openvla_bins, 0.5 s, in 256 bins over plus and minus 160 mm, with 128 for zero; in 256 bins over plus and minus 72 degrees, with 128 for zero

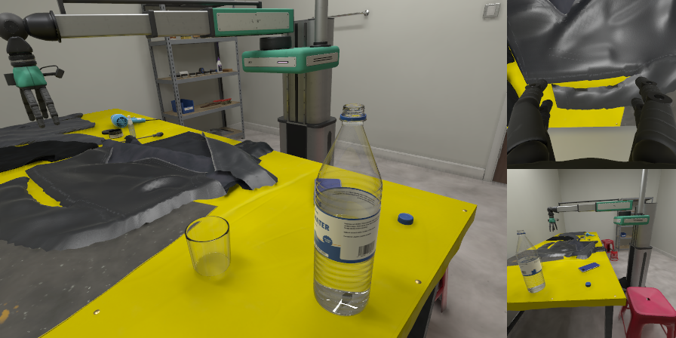R -631 -151 881, 6 92 39, 70 24 -68, 126, tips 18 -74 147, 18 74 147, -18 74 147, -18 -74 147. Camera 1141, -6 -92 -39

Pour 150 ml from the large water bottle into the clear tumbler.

138 133 115 126 126 129 255 128 128 128 128 128 128 128 128 128 128 128 128
